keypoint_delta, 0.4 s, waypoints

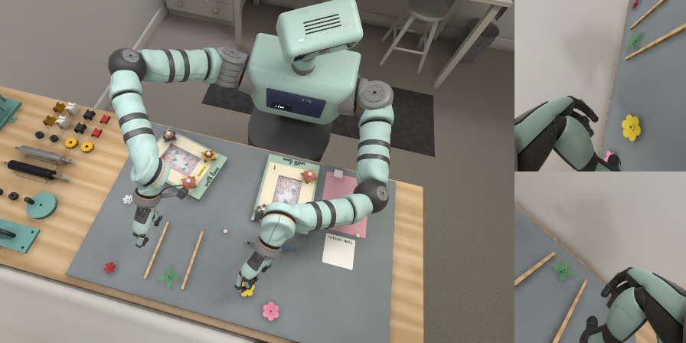R -252 807 237, 0 100 0, -40 0 -91, 21, tips 14 16 91, 14 63 91, 5 36 62. L 26 831 121, 16 95 -27, 73 7 68, 37, tips 13 -6 95, 13 -73 95, 5 -37 62. Base. Camera 911, 3 88 47, 100 -4 0

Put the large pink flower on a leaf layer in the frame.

R500500500499500495502500504t500500500i499500500m500500500 L562527401453508565477515555t500500500i500500500m500500500 B500500500
